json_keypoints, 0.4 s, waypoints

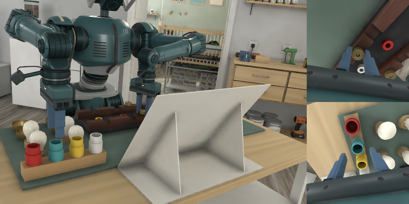R 596 -404 132, 0 0 -100, -100 2 0, 54. L 421 -14 70, -1 0 -100, -91 -41 1, 27. Base. Camera 1290 -630 444, -76 58 -30, 58 81 10
{"right": {"points": [595.5, -404.2, 251.8, 632.7, -404.6, 131.9, 558.8, -403.2, 131.7]}, "left": {"points": [422.0, -13.7, 189.7, 399.9, -23.8, 69.8, 442.8, -4.5, 69.5]}, "base": [0.0, 0.0, 0.000]}

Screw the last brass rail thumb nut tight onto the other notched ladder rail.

{"right": {"points": [596.1, -403.8, 251.9, 632.8, -404.1, 131.8, 558.8, -403.3, 132.0]}, "left": {"points": [422.0, -14.3, 190.0, 394.7, -24.9, 70.2, 447.9, -4.5, 69.9]}, "base": [0.3, 0.2, 0.000]}
